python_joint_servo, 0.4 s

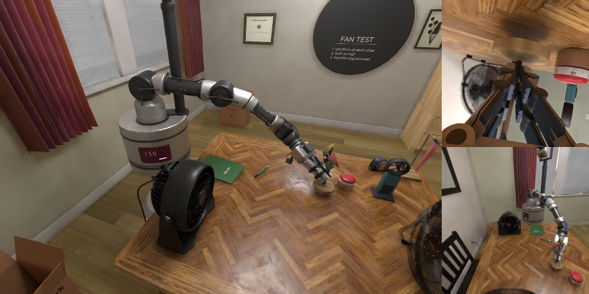R joints -70 87 39 -92 39 117, 459 699 844, 81 38 -44, -42 91 0, 8. Torso joints 56. Camera 1042 167 1421, -83 14 -54, 18 98 -1
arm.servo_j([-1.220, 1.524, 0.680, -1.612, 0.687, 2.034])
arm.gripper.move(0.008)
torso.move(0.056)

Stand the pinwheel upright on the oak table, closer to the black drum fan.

arm.servo_j([-1.211, 1.482, 0.752, -1.638, 0.697, 2.077])
arm.gripper.move(0.000)
